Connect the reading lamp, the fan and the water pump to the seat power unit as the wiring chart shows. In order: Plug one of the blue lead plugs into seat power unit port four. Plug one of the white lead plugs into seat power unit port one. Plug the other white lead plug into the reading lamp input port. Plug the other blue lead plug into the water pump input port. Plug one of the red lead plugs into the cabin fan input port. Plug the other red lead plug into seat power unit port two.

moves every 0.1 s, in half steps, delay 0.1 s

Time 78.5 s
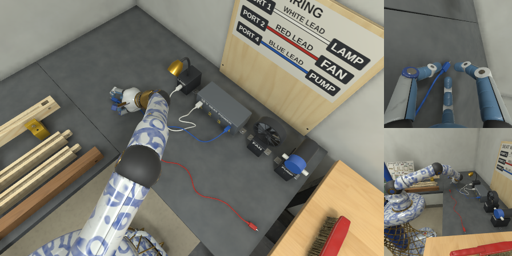C564 R434700381428557538516459590030t500477646i519511647m480512647e475623287

R486516508
R493510504
R496506502
hold
hold
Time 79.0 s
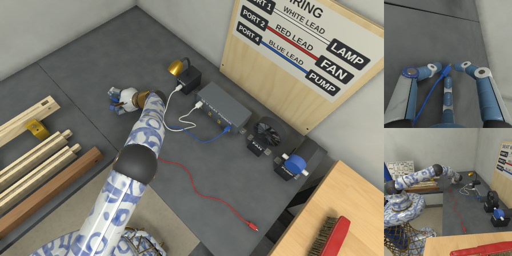C564 R432703382428557539516459590029t500478646i519511647m481512647e473625288

Rt500500501
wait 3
R497504504t500502501i498498500m503498500
R496504505t500505500i496497500m505497500
R497506504t500505500
R498506501t500505500i495497500m504497500
R498506501i495497500m504497500
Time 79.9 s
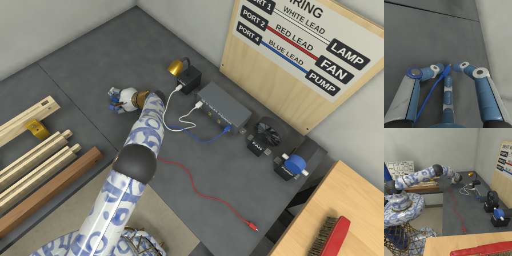C564 R432704382428557539516459590018t500484646i516509647m485510647e473626289

Rt500510495i486492492m513491492
Rt500518489i476487483m524484482
Rt500518489i479488483m524484481
R500494500t500515492i488493492m519484485
R500490500t500514492i490494493
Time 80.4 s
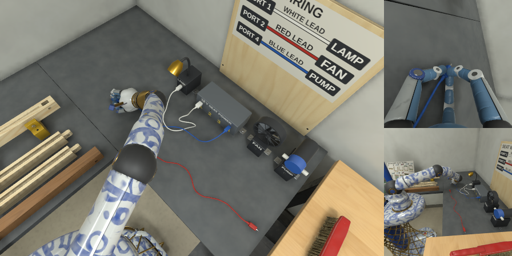C564 R431704382428557539516459590005t500488645i504503641m490510646e473626289

R500490500t500512493i493496496m516485487
Rt500509495i498499499m512486491
hold
hold
R500496500
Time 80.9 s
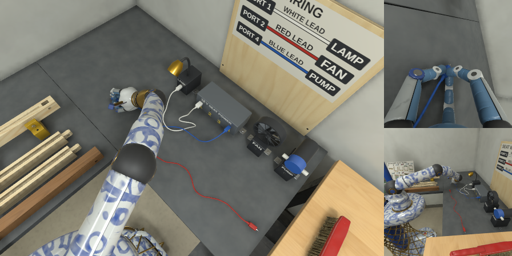C564 R431703383428557539516459590005t500487645i504502641m489509646e473625289

R502488499t500516491i490495494m519482484
R506464494500508500500t500520488i487493490m523480480
R516442487502518499500m523479480
R546442468503526501500
R575456449503532501500i488494491
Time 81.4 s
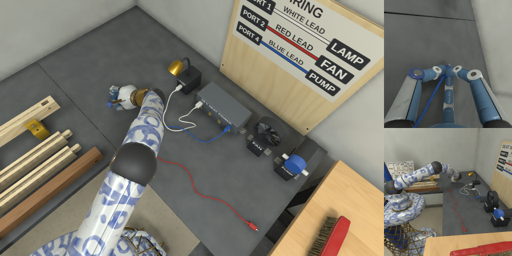C564 R434694381432557546524458588004t500487645i503501640m489509645e477613282

R598468437503536501500t500521487i486493490m524478478
R604474431503536501500i487494491e572446407
R605478430503536501500t500520488i489494492m523478480e572462403
R605478430503536501500t500523485i485492488m526477475e566470400
R605478430503536501500t500520488i489495492m523478479e559478396
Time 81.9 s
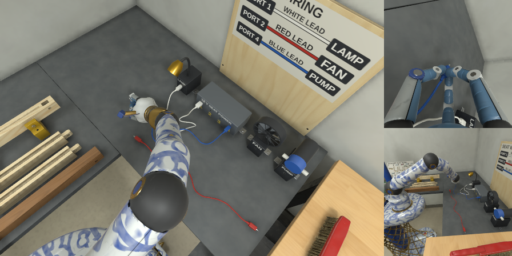C564 R460687364450555567551456574003t500487645i503501640m489508645e495599258

R605480430503536501500e557488393
R606484432503536501500t499523485i486493489m526476475e559506387
R608490431503536501500t499526482i483491486m529475471e568534375
R605500430502536504500t499525483i484492487m528475472e589602348
R604500429504536503500t499520487i490495493m523477478e585650332
